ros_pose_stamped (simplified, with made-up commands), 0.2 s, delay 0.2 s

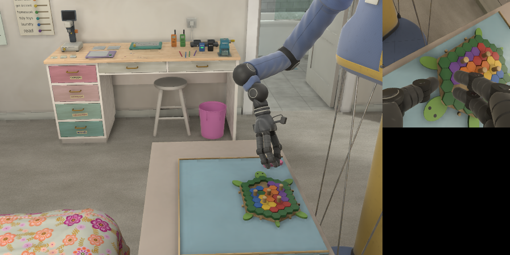R 382 -161 91, -1 53 -84, 82 49 30, 22, tips 0 -23 177, 15 21 178, -15 22 178. Camera 1095 912 833, -31 -85 -43, -94 35 -1
pose: {position: {x: 0.3816, y: -0.1608, z: 0.0908}, orientation: {x: -0.442, y: -0.853, z: -0.244, w: 0.134}}
gripper: {position: 0.0223}
thumb: {thumb_x: 0.0000, thumb_y: -0.0233, thumb_z: 0.1767}
index: {index_x: 0.0152, index_y: 0.0213, index_z: 0.1777}
middle: {middle_x: -0.0152, middle_y: 0.0217, middle_z: 0.1782}

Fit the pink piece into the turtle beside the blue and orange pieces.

pose: {position: {x: 0.3502, y: -0.2083, z: 0.0902}, orientation: {x: -0.238, y: -0.928, z: -0.209, w: 0.194}}
gripper: {position: 0.0221}
thumb: {thumb_x: 0.0000, thumb_y: -0.0231, thumb_z: 0.1766}
index: {index_x: 0.0152, index_y: 0.0214, index_z: 0.1777}
middle: {middle_x: -0.0152, middle_y: 0.0223, middle_z: 0.1783}
